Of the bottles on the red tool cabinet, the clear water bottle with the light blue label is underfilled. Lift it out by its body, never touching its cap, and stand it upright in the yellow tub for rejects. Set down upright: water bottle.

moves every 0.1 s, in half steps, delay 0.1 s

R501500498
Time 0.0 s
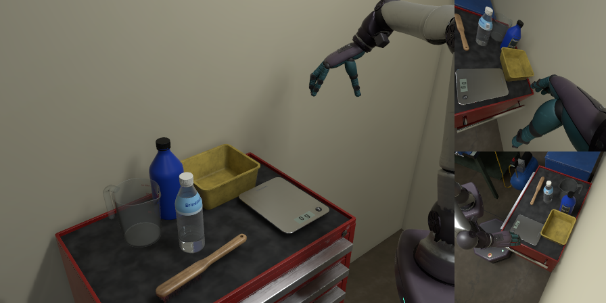C531 R572619530500600500401500515096t515488623i521606624m504606625r487607622l472604602e610557443

R490504493498500503500
R475512484493502512500
R445526469488504523500
R421538456481506533500
R399546448476510539500
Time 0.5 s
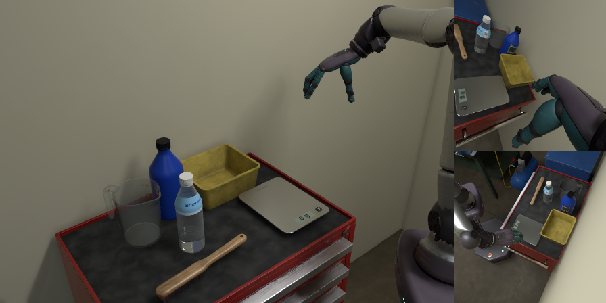C531 R564623525488599493402489517096t515488623i521606624m504606625r487607622l472604602e610557443

R390550443471512543500
R385550440466516542500
R388550439465518541500
R389548438463522537500
R392546437461524533500
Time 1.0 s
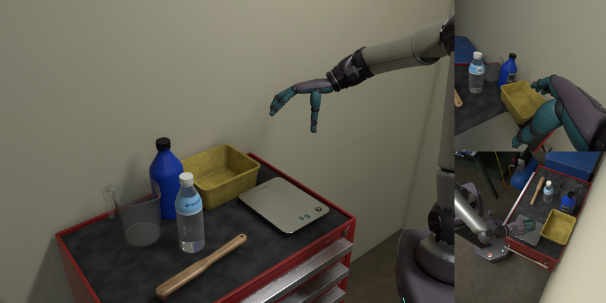C531 R537634512456586473413466535096t515488623i521606624m504606625r487607622l472604602e609558447

R397548438459526529500
R401550436458528523500
R405552434454528518500
R407554431453528513500
R409556428452528507500
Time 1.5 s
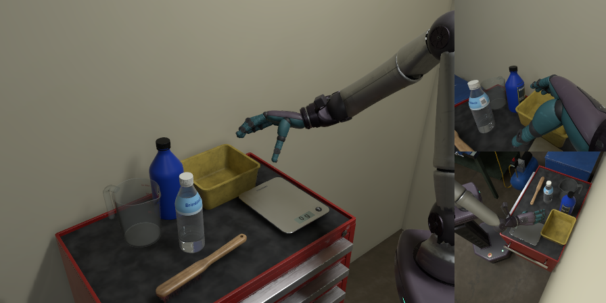C531 R515644499436566459428467561096t515488623i521606624m504606625r487607622l472604602e606560452

R410558423453528503500
R416554422456526499500
R423548426459522495500
R438536436469516495500
R451522451478510496500
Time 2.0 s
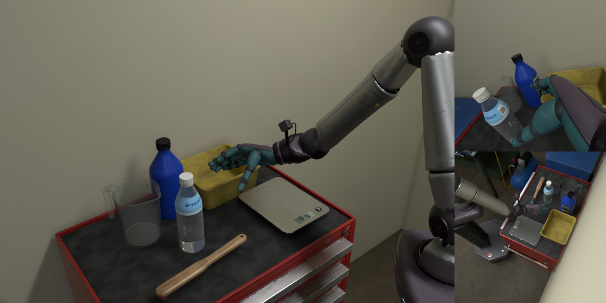C531 R495655482427550453442492581096t515488623i521606624m504606625r487607622l472604602e597565458

R473512470487506498500e482508507
R488504486
hold
hold
hold
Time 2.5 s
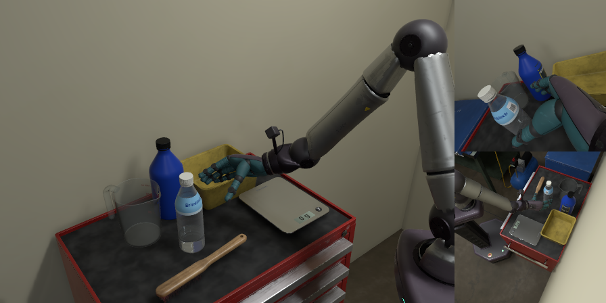C531 R490658477426547451445500583096t515488623i521606624m504606625r487607622l472604602e593566459

hold
hold
R503496500
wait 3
R488502489t500506501i500494501m500493500r500493500l500495503
R472510477t500504501i500496501m500499500r500494500l500496502
R451520461t500520504i500489503m500493501r500492500l500494503
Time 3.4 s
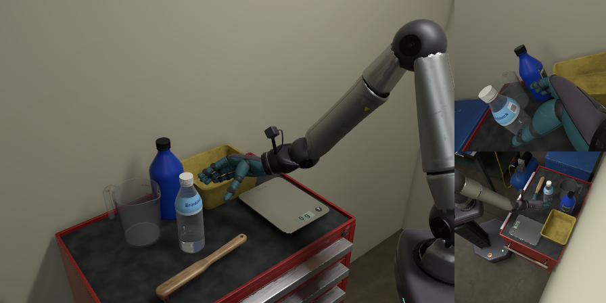C531 R489658476426547451445500583096t515491624i521602625m504603625r488603622l472602604e593566459

R437530453t500506500i500495500m500495500r500495500l500496502
R437532453m500496500r500495500
R447530461m500496499
R463520473t500502500i499500500m500498500r500499500
R479514482t500519501i500491501m500493500
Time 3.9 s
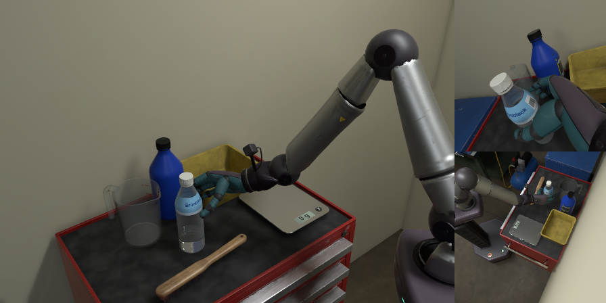C531 R475664467427547451444500583083t515499624i521596625m504597625r488596622l472596607e580571459

R490506490t500499500i500499500m500499500
hold
Rm500502500
hold
Rt500499500
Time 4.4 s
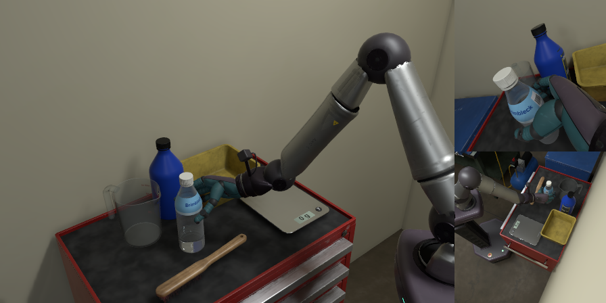C531 R473666465426547451445500583081t515499624i521594626m504595625r488596622l472596607e577572459

Rt500506500i500495500m500494500r500494500l500495502
Rt500512500i500489500m500488500r500488500l500489503
Ri500489500m500488500r500488500l500489502
Rt500511500i500489500m500488500r500488500l500488500
Rt500505500i500490500m500501500r500490500
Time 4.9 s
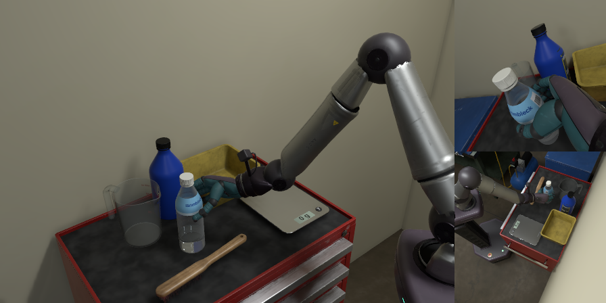C531 R473666465426547451445500583060t515508624i521583626m504584626r488583622l472582610e577572459

Ri500500499m500500499r500497500l500500499
Rt500511499i500500499m500499499
Rt501516499i500498500m500496500
Rt500514499i500495500m500497500
Rt500515499i500491500m500493500l500497500
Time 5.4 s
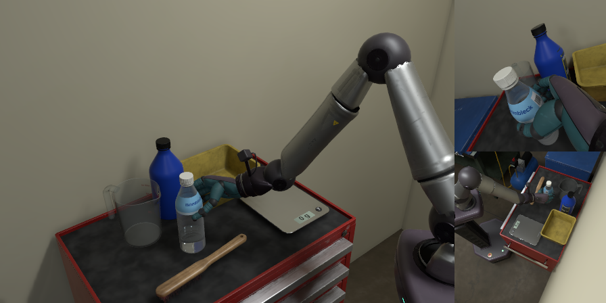C531 R473666465426547451445500583057t516511624i521583625m504585625r487582622l472582609e577572459

Rt499514499i500490499m500492499
R502490501
R502480501i500492499m500494499
R503462500r500498500e524484491
R501446498e534476485
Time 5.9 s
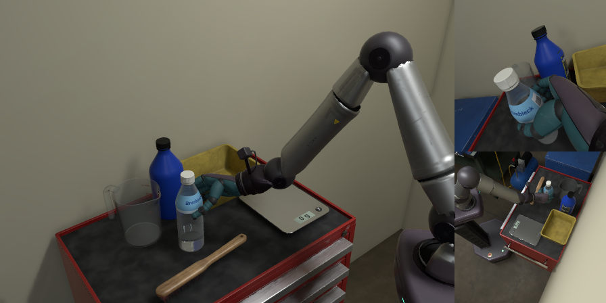C531 R473664465426547451445500583055t514512624i521580625m504583625r487581622l472579609e577571458

R503428500t501516498m500493499l500498500e542468477
R503420500e544466471
R503430500e539472474
R501450498e529482481
R501472498
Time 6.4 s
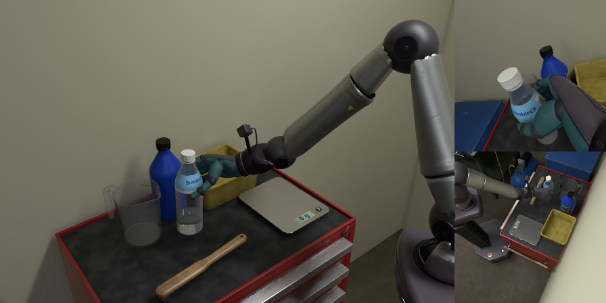C531 R473649465426547451445500583054t515512624i521580625m504583625r487581622l472577609e586565453

hold
R503496500
hold
hold
R506478502500502500500
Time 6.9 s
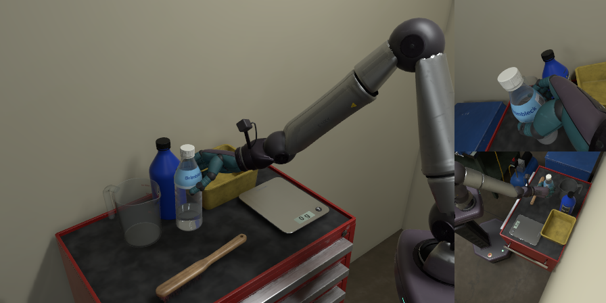C531 R473647465426547451445500583054t515512624i521580625m504583625r487581622l472577609e588564452

R510460510500504500500
R530448537500510500500
R549452564500514497500
R563468589500518497500e556488495
R566484602502520497500e548494506
